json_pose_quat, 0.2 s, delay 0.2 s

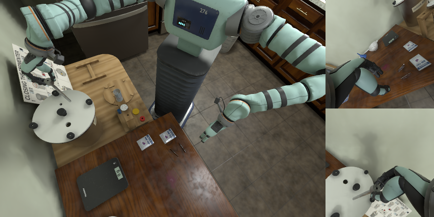R 612 -302 429, -1 1 -100, 81 -59 -1, 15, tips 12 22 105, 18 51 106, 3 49 105. L 411 289 222, 0 0 -100, -97 26 0, 32, tips 13 -17 104, 17 -61 105, 3 -62 105. Base. Camera 696 170 868, -41 -16 -90, -50 87 7
{"right": {"position": [0.612, -0.302, 0.429], "rotation": [0.004, -0.891, -0.453, 0.001], "gripper": 0.015, "thumb": [0.012, 0.022, 0.105], "index": [0.018, 0.051, 0.106], "middle": [0.003, 0.049, 0.105]}, "left": {"position": [0.411, 0.289, 0.222], "rotation": [0.002, 0.608, -0.794, 0.000], "gripper": 0.032, "thumb": [0.013, -0.017, 0.104], "index": [0.017, -0.061, 0.105], "middle": [0.003, -0.062, 0.105]}, "base": [0.000, 0.000, 0.000]}

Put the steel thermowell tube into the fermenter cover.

{"right": {"position": [0.633, -0.366, 0.416], "rotation": [0.000, -0.911, -0.413, 0.000], "gripper": 0.001, "thumb": [0.015, 0.040, 0.099], "index": [0.017, 0.039, 0.102], "middle": [0.004, 0.046, 0.104]}, "left": {"position": [0.411, 0.288, 0.223], "gripper": 0.033, "thumb": [0.013, -0.016, 0.104]}, "base": [0.000, 0.000, -0.001]}
